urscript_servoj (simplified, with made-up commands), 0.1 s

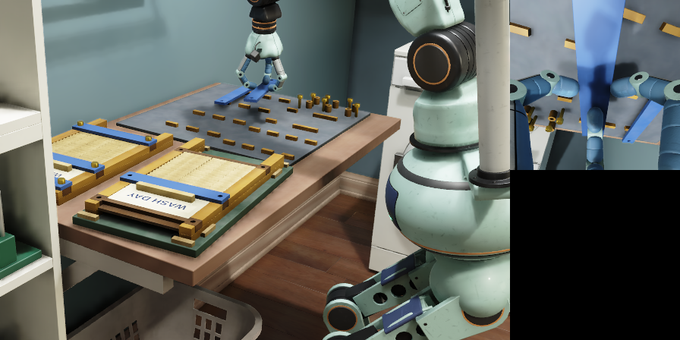R joints 37 24 105 0 40 -1, 359 -320 91, -2 -12 -99, 81 -58 5, 33, tips 0 -27 133, 22 14 133, -19 11 131. Torso joints 186. Base. Camera 148 1351 550, 12 -92 -38, -99 -15 4
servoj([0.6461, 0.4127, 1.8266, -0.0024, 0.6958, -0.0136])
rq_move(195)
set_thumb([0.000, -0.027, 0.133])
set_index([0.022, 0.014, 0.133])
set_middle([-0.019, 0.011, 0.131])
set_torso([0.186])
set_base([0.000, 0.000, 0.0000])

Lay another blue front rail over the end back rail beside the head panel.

servoj([0.5334, 0.3548, 1.9117, -0.0074, 0.6689, -0.0297])
rq_move(222)
set_thumb([0.000, -0.024, 0.132])
set_index([0.020, 0.010, 0.132])
set_middle([-0.020, 0.011, 0.132])
